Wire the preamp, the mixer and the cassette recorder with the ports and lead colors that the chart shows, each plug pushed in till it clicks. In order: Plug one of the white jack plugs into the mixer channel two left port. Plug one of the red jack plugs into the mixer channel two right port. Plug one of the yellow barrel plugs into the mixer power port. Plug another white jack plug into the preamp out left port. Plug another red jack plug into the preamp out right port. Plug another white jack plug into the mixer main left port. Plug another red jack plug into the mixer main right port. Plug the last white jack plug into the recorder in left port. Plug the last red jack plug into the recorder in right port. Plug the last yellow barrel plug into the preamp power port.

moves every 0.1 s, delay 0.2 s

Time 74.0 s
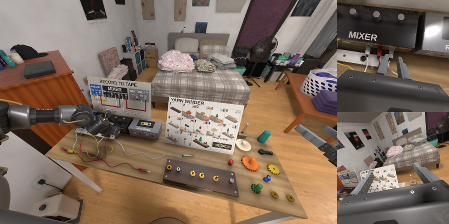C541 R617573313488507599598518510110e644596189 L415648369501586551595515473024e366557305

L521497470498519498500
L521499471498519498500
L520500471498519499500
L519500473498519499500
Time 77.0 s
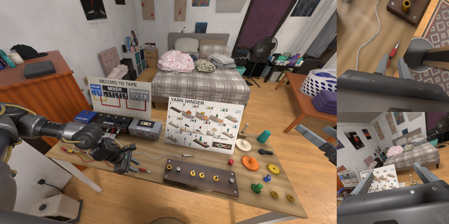C541 R617573313488507599598518510110e644595189 L461657315548588503507500400029e372565311

L505508499
L502504499
hold
hold
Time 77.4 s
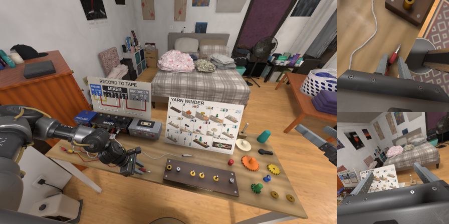C541 R617573313488507599598518510110e644595189 L465663315548588503507500400029e377570313

L500501499500500500472
hold
L500500499
hold
hold
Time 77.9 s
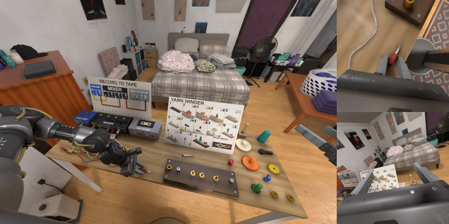C541 R617573313488507599598518510110e644595189 L465663315548588503507500400020e377570314

hold
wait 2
L498494501
L496487503500499500500
L493475507500495500500
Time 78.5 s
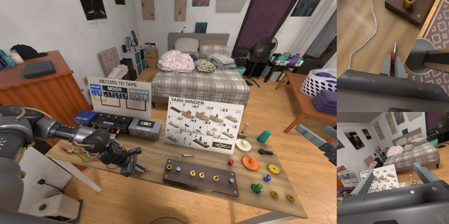C541 R617573313488507599598518510110e644595189 L465663315548588503507500400013e377570313

L490467510501490500500
L487462515501485501500
L484462518501482501500e488469493
L481466520502481502500e491472492
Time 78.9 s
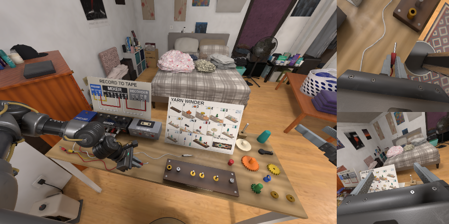C541 R617573313488507599598518510110e644595189 L461651319547588509517501401013e373564311

L479472521502481502500e491478491
L477479523501481502500e492483491
L476484524501481501500e493487492
L475490524502482502500
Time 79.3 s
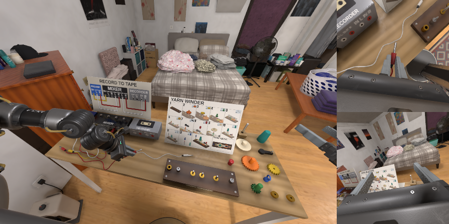C541 R617573313488507599598518510110e644595190 L453637328541588523543503410013e368552307

L474494524502482502500
L473497524502481502500
L472500524502481501500
L471502525502481502500
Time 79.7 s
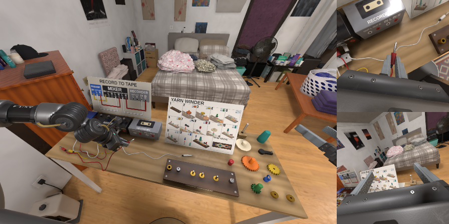C541 R617573313488507599598518510110e644595189 L442634339531589534566506425013e364548303

L472504524502481502500
L472508525502481502500e504501505
L472514525502481501500e505501506
L476524523502481501500e509509512
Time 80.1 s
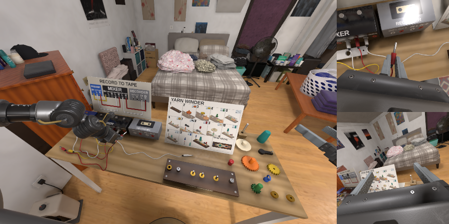C541 R617573313488507599598518510110e644595190 L429635351517588544586509449013e363549301

L481533520502481502500
L489537516501484502500
L495535514501488501500
L499526510501494500500
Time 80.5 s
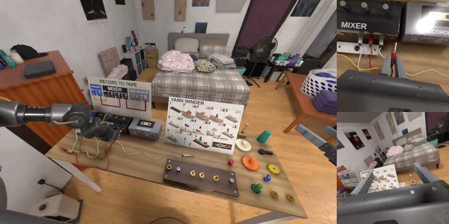C541 R617573313488507599598518510110e644595190 L421646359504587548595512471013e366552305

L500517505501498500500
L501508501
L501503500500500500500
hold
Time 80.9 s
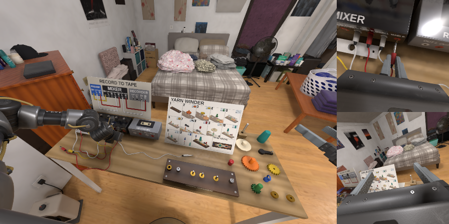C541 R617573313488507599598518510110e644595189 L421656363499587549597512480013e371559310

L500501499
hold
hold
hold
L500500500
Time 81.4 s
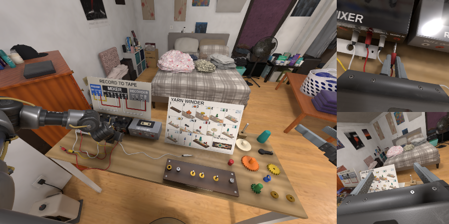C541 R617573313488507599598518510110e644595189 L421656363499587549597512479013e372559310

L501500503
L501500504
L501500504
L501500504
L501500505
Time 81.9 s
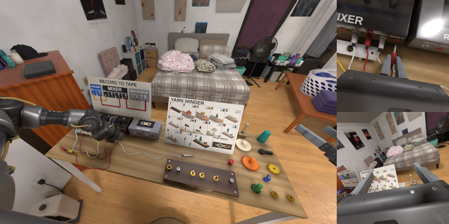C541 R617573313488507599598518510110e644595189 L421656365499587549597512480013e372559311

L501500505
L501500505
L501499505
L501499505
